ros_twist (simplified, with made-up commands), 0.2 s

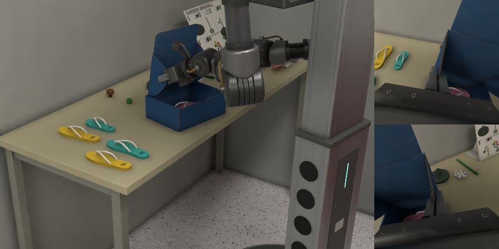R 450 -63 161, 88 -5 -47, -7 -100 -1, 3. L 450 134 162, 89 6 -46, 8 -100 2, 3. Base. Camera -846 1301 802, 65 -64 -42, -70 -71 1

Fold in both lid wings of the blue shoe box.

right_twist: {linear: {x: -0.064, y: 0.002, z: -0.081}, angular: {x: 0.06, y: -0.54, z: -0.04}}
right_gripper: {position: 0.004}
left_twist: {linear: {x: -0.065, y: 0.000, z: -0.077}, angular: {x: -0.04, y: -0.63, z: 0.03}}
left_gripper: {position: 0.005}
cmd_vel: {linear: {x: 0.000, y: 0.000}, angular: {z: 0.00}}
